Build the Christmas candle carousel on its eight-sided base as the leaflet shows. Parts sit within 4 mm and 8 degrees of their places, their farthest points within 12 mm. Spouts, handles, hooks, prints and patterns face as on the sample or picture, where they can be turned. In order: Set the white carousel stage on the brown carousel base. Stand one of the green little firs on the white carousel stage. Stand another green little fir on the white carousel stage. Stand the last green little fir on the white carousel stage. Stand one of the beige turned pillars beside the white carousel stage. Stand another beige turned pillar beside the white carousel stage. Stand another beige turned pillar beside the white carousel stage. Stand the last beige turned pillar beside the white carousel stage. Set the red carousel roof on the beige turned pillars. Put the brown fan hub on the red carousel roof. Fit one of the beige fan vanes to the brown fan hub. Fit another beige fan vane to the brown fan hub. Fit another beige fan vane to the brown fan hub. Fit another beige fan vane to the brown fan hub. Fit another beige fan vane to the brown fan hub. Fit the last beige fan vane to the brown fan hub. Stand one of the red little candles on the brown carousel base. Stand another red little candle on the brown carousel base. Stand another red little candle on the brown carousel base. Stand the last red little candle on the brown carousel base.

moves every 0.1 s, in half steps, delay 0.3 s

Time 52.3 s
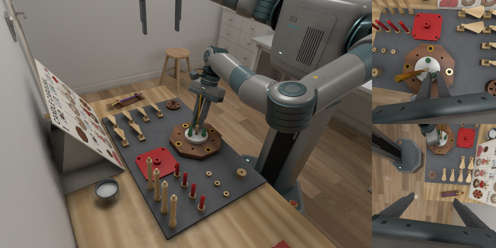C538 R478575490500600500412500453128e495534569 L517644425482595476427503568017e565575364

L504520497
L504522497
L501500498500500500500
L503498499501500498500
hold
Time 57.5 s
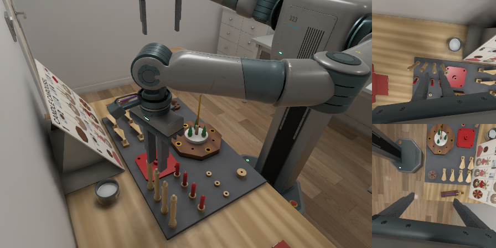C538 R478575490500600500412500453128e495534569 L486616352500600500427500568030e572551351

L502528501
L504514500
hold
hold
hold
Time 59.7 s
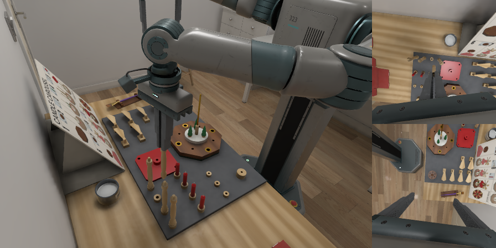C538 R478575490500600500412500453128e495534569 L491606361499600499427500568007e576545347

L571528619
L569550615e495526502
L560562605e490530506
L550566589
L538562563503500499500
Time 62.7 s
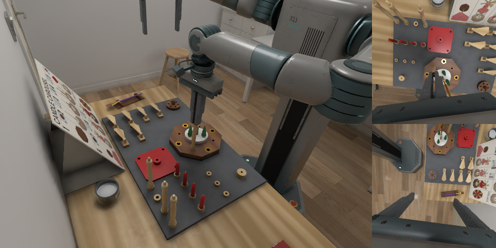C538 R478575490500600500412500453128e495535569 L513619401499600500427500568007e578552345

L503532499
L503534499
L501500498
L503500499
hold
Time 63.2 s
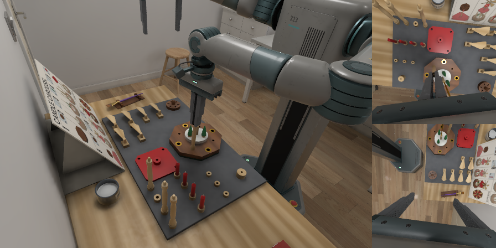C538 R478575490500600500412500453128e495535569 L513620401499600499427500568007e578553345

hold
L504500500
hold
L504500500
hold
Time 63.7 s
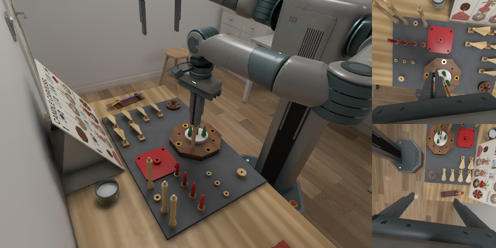C538 R478575490501600500412500453128e495535569 L513620401500600500427500568007e577553346

L504498500
hold
hold
L504498500500500500520
hold
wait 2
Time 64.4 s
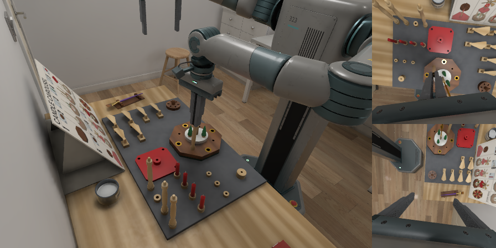C538 R478575490500600500412500453128e495535569 L513620401499600499427500568007e578553345

L503490499
L503476499
L502462492
L499458479
L493460450
L486466415
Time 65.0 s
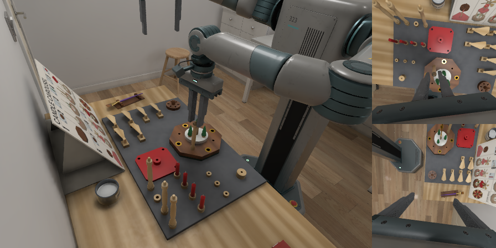C538 R478575490500600500412500453128e495535569 L513619401499600499427500568027e578552345

L481474384
L476482366
L474486356502500501500
L473490354
L473492349500500500500
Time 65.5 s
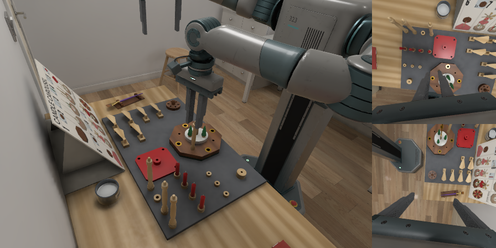C538 R478575490500600500412500453128e495535569 L511612388499600500427500568027e581549342

L472494351
L473498349
L472502351
L474508361
L476516380
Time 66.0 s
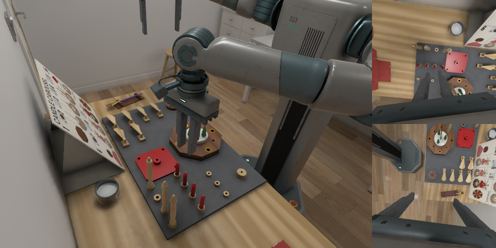C538 R478575490500600500412500453128e495535569 L504611359500600501427499568027e587548337

L484522410
L489530444
L495526473
L500518491
L502506496500500500500
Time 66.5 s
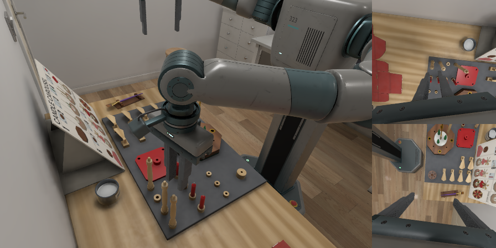C538 R478575490500600500412500453128e495535569 L499613334500600501427499568027e585549339

hold
hold
hold
hold
hold
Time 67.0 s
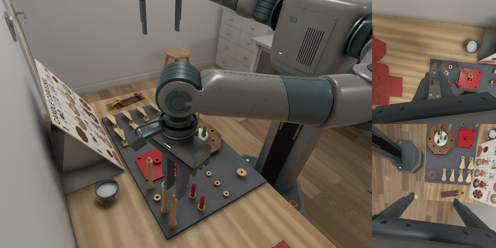C538 R478575490500600500412500453128e495535569 L499616332500600501427500568027e584551340

hold
L502512501
L502526501497500501500
L502538501
L502538501
L503528499
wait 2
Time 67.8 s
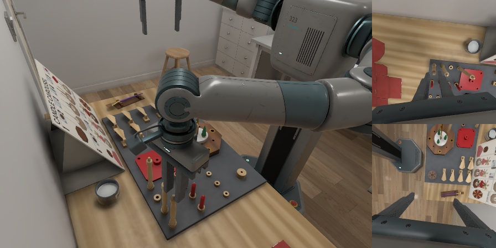C538 R478575490500600500412500453128e495535569 L498620332500600500427500568027e584553340

hold
hold
L504498502500500500474
hold
hold
hold
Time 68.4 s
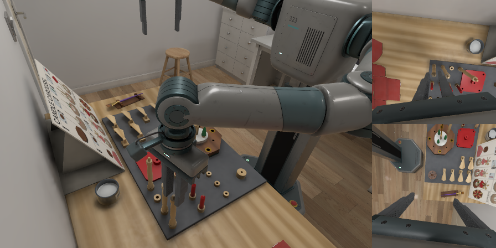C538 R478575490500600500412500453128e495535569 L498623332500600499427500568027e584555340

L504490500
L504476500
L504456500
L505440504
L510428516
L518422536
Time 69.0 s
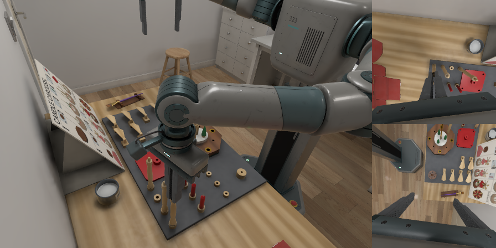C538 R478575490500600500412500453128e495535569 L498623332500600499427500568007e584554340

L528420560
L540428588
L547440609
L554454622
L555466629
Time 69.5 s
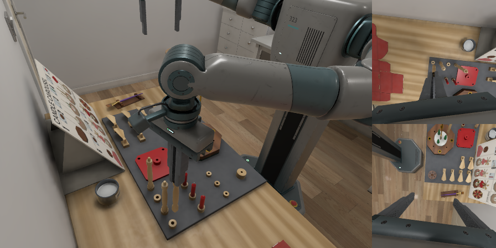C538 R478575490500600500412500453128e495535569 L500609337500600499427500568007e586547338

L558478633e509486495
L560488633
L560496633
L562506634
L560514633503500499500
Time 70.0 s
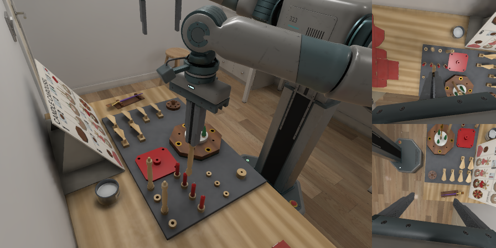C538 R478575490500600500412500453128e495535569 L509600360499600499427500568007e591543335

L561524632
L560532629
L561540627
L560546624
L554550613
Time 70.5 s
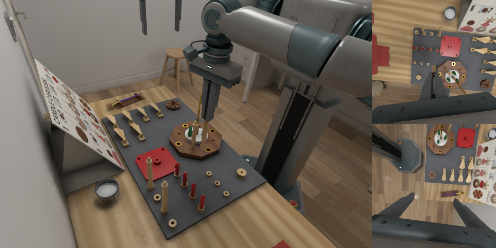C538 R478575490500600500412500453128e495535569 L519601383499600499427501568007e589542336

L546550593
L533546565
L522540537
L512528517
L506518505
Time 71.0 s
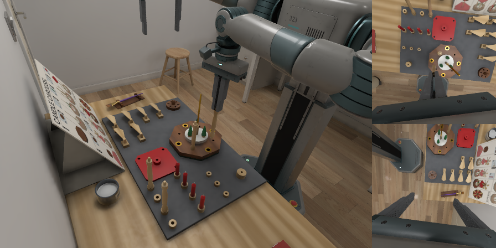C538 R478575490500600500412500453128e495535569 L531610409500600499427500568007e582547342

hold
hold
hold
hold
hold
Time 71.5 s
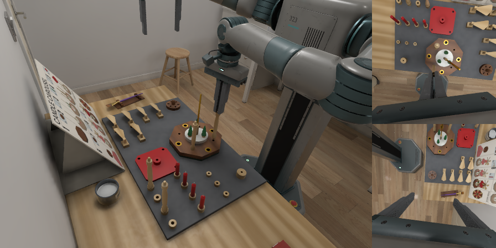C538 R478575490500600500412500453128e495535569 L533616414500600500427500568007e580550343

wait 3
L504500497
L504504497
L504508497e500500500
L503510499
L503512499
L503514499
L503514499
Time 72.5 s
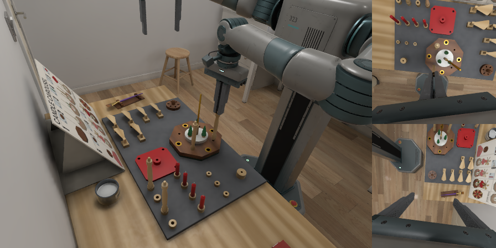C538 R478575490500600500412500453128e495534569 L533617414500600500427500568007e580551343

L503516499
L503520499
L503522499
L503524499
L504526500
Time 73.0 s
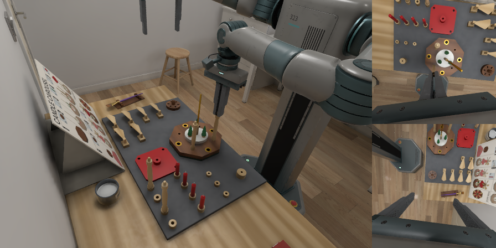C538 R478575490500600500412500453128e495534569 L533619414500600500427500568007e580551343

L505528498
L505528498
L505530498500500500500
L501500498
L503500499
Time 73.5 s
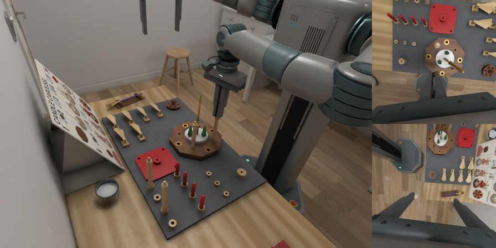C538 R478575490500600500412500453128e495534569 L533620414500600500427500568007e580552343

hold
hold
hold
hold
L504498500
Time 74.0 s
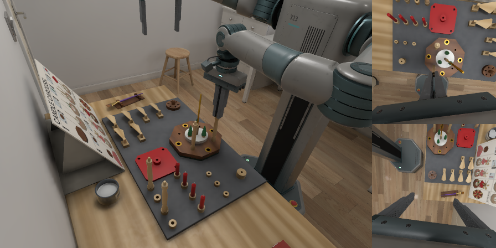C538 R478575490501600500412500453128e495534569 L533620414500600500427500568007e580553343

hold
hold
L503498499500500500520
hold
hold
L503498499
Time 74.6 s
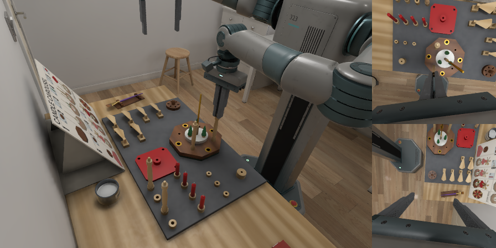C538 R478575490500600500412500453128e495534569 L533620414500600499427500568007e580552343

L503490499
L504474500
L501462494
L494458481
L479464456
L461470424
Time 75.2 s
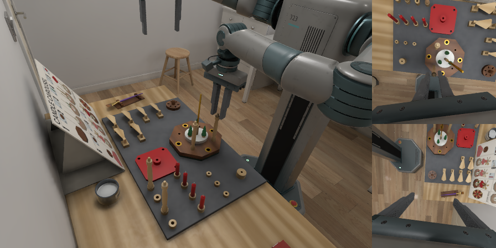C538 R478575490500600500412500453128e495534569 L533619414500600499427500568027e580552343

L448480397
L437486378
L431492371
L429494368
L429496366
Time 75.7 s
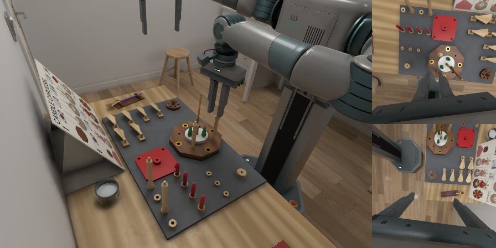C538 R478575490500600500412500453128e495534569 L528613404500600499427500568027e584548340

L429496366
L429496366
L428496365499500502500
L427496367
L427498367
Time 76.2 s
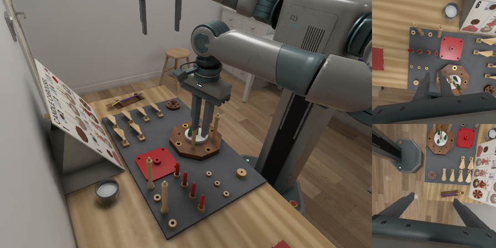C538 R478575490500600500412500453128e495534569 L514612379500600500427500568027e588548337

L433502377499500502500
L443510392
L459518420
L475526450
L487524476
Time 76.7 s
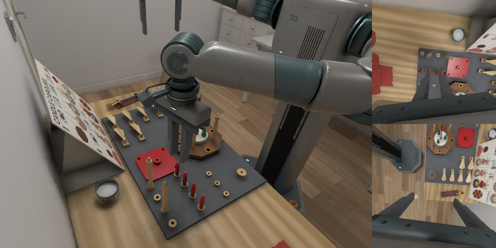C538 R478575490500600500412500453128e495534569 L499611352500600501427500568027e583549340

L495516491
hold
hold
hold
hold
